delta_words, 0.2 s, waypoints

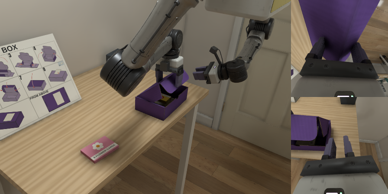R 255 489 1057, -78 35 52, 46 -24 86, 24. L 116 475 947, 6 100 -4, 84 -7 -54, 76. Base. Camera 1408, 2 51 86, 100 -5 0

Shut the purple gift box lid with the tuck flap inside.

R left 4 up 11 away 19 tipaway 13 ccw 6 tipright 10 L right 3 down 11 near 2 tipaway 5 tipleft 7 close 11 B500500500
